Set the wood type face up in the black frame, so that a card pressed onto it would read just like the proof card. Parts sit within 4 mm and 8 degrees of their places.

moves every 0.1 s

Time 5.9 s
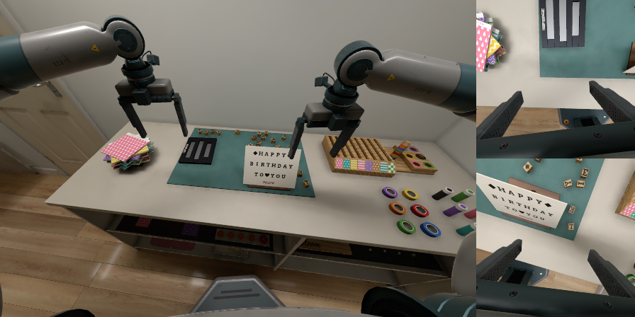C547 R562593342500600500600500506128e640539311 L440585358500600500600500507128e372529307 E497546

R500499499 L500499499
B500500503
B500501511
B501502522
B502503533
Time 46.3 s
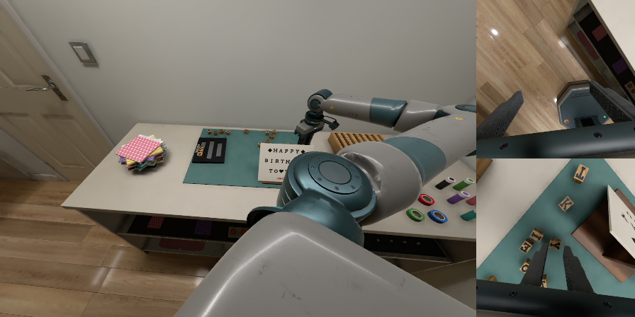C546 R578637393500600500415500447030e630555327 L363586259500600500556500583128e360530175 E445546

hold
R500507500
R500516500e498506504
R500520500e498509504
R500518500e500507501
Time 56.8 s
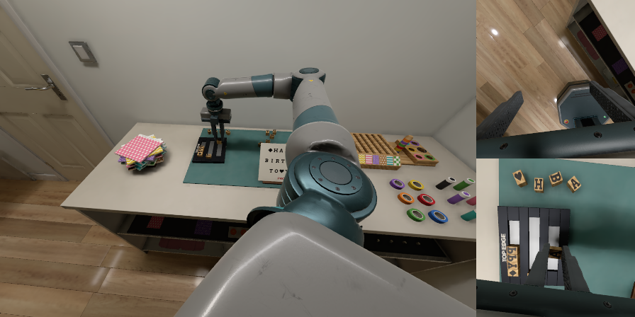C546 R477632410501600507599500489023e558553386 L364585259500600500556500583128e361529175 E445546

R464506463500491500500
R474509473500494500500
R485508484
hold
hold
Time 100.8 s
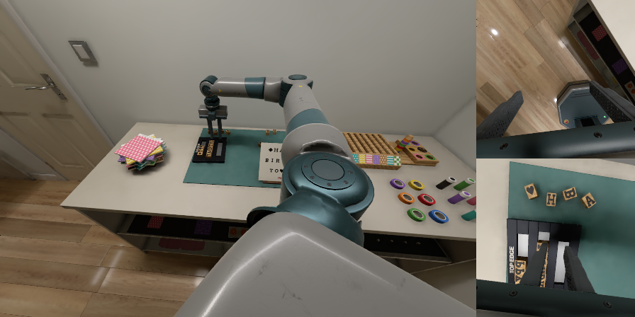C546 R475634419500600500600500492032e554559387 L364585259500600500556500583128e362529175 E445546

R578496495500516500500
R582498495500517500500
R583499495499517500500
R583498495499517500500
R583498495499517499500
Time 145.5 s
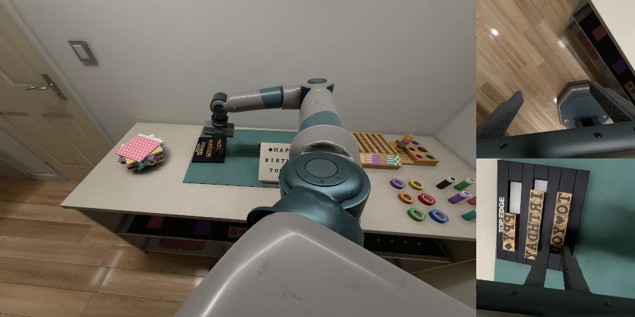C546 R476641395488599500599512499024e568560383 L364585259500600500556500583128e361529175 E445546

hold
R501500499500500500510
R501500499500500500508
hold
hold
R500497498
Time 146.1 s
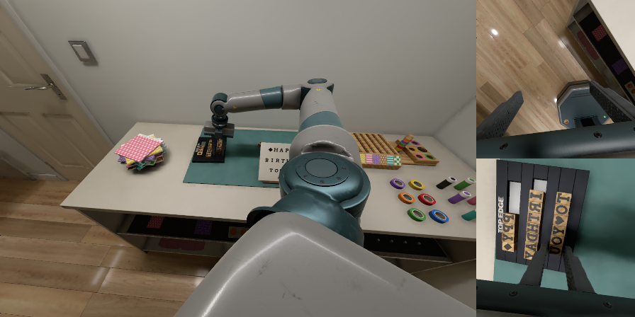C546 R476641395488599500599512499032e568560383 L364585259500600500556500583128e361529175 E445546

R500487498
R500478500500501500500
R502475508500505499500
R505480518500510498500
R508487533500516497500
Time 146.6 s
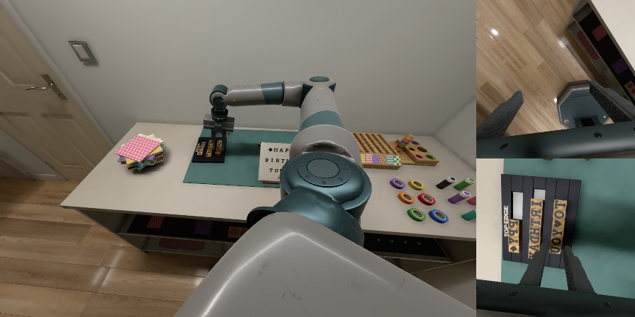C546 R477634399489599501599511492032e568559383 L364585259500600500556500583128e361529175 E445546

R511492546500522497500
R513495557499527496500
R515497562499530496500
R515498563499531496500e478499507
R515498563499531496500
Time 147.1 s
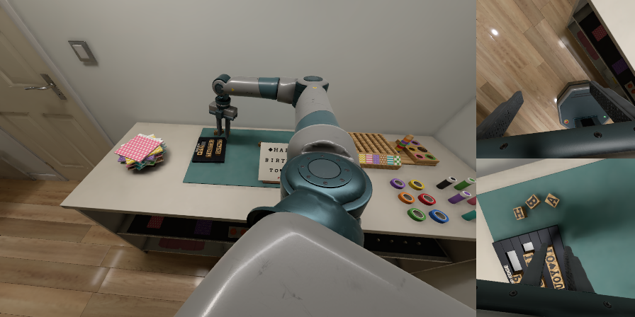C546 R482633423495600501589505454032e563559384 L364585259500600500556500583128e361528175 E445546

R514499560499529496500
R513501554499526497500
R511505542500521497500
R508507530500515498500
R505506517501509499500
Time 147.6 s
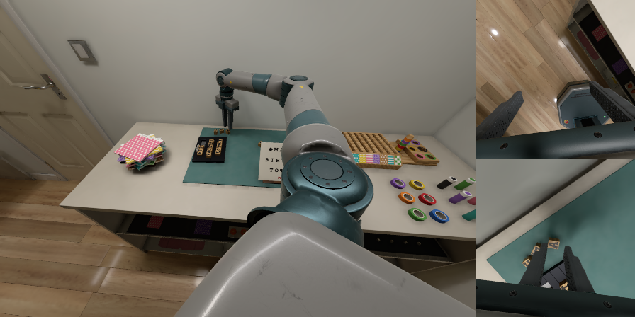C546 R487635443500600499569500428032e552559387 L364584259500600500556500583128e361528174 E445546

hold
hold
hold
hold
R500508499
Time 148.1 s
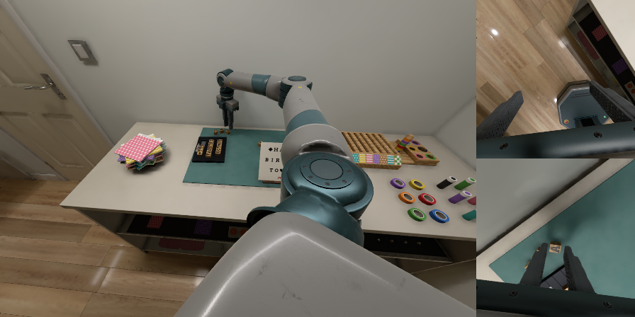C546 R487635444500600500568500426032e551560387 L364584259500600500556500583128e361528175 E445546

R500516499
R500520499
R500517499
R500510498500500500500
R500505498500500500487
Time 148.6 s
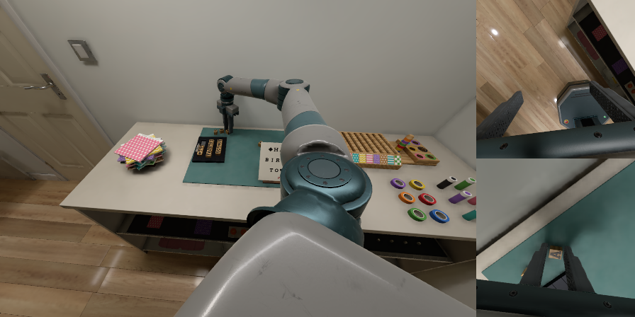C546 R487642444500600500568500426032e550562387 L364584259500600500556500583128e361528174 E445546

hold
hold
hold
R500496499
R500485499500500500495
R499474497500499500504
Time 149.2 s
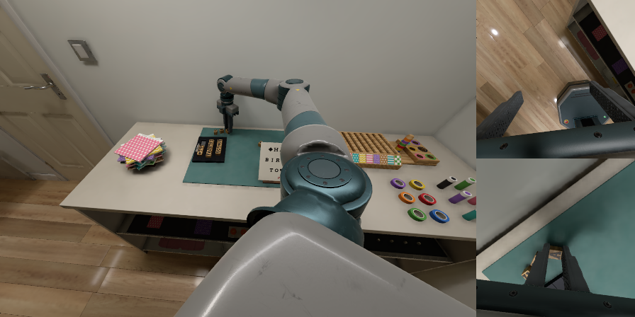C546 R487641444500600500568500426023e550562387 L364584259500600500556500583128e361528174 E445546

R492467491500495500500
R483469482500488500500
R470477471500479499500
R458487461500471499500
R449494453500465499500
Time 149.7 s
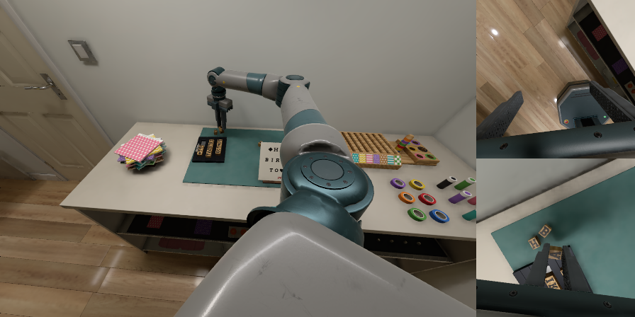C546 R476631434500600501584500446023e549559388 L364584259500600500556500583128e361528175 E445546

R445497449500462500500
R447499449499463500500e469501503
R452502453499466500500e470500502
R462506463499473500500e474501501
R473509473500481500500e480505500
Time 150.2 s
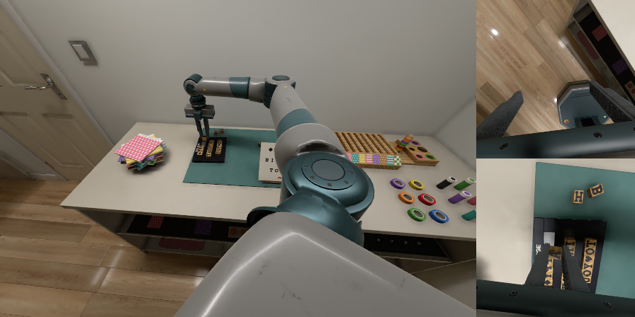C546 R456633416501600500600499492023e538560389 L364585259500600500556500583128e361529175 E445546

R485507484500489501500
hold
hold
R500499499
hold
hold
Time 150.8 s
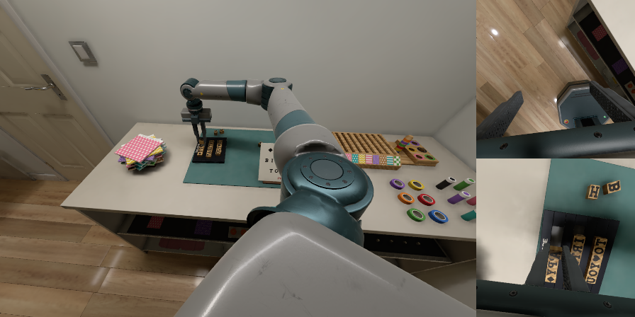C546 R454635413500600500600500499023e536562389 L364585259500600500556500583128e361529175 E445546

hold
R500506499
R500514499
R500517499
R500514499
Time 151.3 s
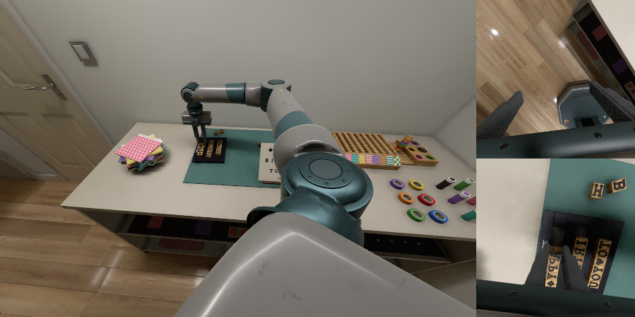C546 R453639413500600500600500499023e535563388 L364585259500600500556500583128e361529175 E445546

R501510497
R501508496
hold
hold
R500500498
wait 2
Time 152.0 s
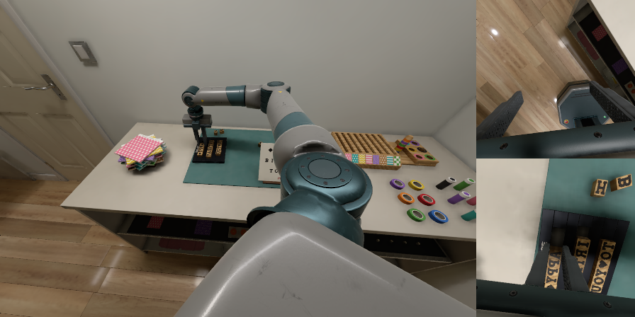C546 R453642412500600501600500499023e535565388 L364585259500600500556500583128e361529175 E445546

R500499498500499500510
R500499498500499500509
hold
hold
R501492499
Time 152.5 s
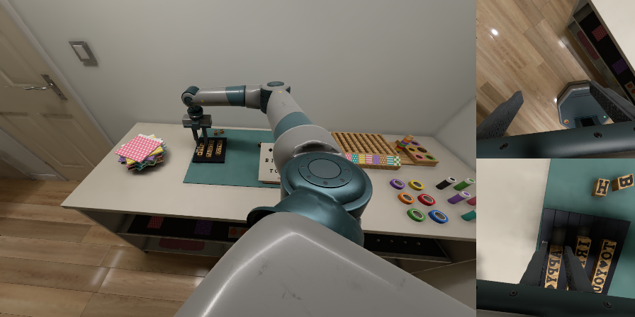C546 R453643412500600500600500500032e535565388 L364585259500600500556500583128e361529175 E445546

R501482499
R502475502500505500500
R504475507500513500500
R507481515500525500500
R512488524500538500500
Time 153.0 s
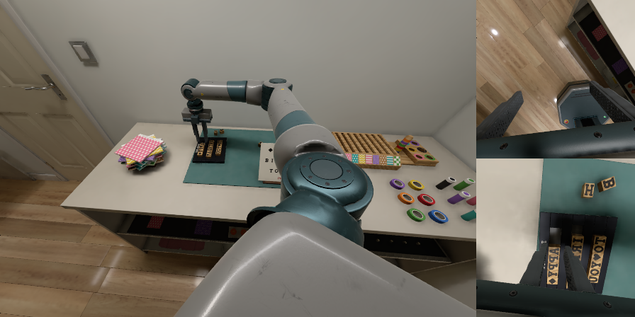C546 R455635415500600500599500487032e536562389 L364585259500600500556500583128e361529175 E445546

R515493531500548500500
R517496535500555500500
R518498537500558500500
R519498538500560500500
R518499537501558500500
